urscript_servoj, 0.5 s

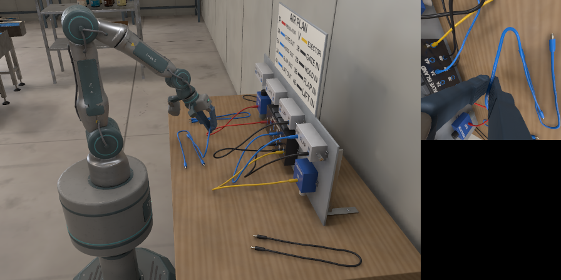R joints -20 -8 140 -18 20 -31, 424 115 945, 49 6 -87, -81 42 -42, 5. Torso joints 50. Base. Camera 414 -1222 1663, 0 87 -50, 100 -1 -1
servoj([-0.3471, -0.1341, 2.4389, -0.3159, 0.3484, -0.5406])
rq_move(241)
set_torso([0.050])
set_base([0.000, 0.000, 0.0000])

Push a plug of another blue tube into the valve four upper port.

servoj([-0.3647, 0.0248, 2.2870, 0.1635, 0.4456, -1.4291])
rq_move(238)
set_base([0.000, 0.000, -0.0001])
